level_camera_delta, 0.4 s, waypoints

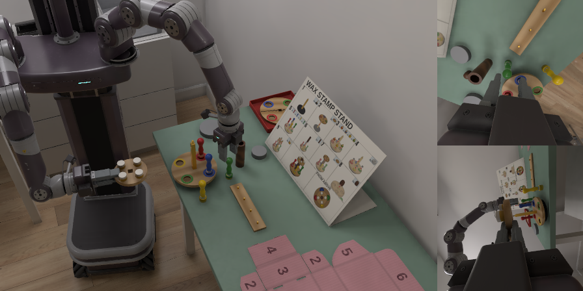R -317 1112 965, 97 0 24, 0 100 0, 11. L 28 1151 1094, 0 100 0, -70 0 -71, 40. Base. Camera 1279, 0 71 70, 100 0 0

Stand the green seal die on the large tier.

R499499500500500500489 L504507505500500499500 B500500500
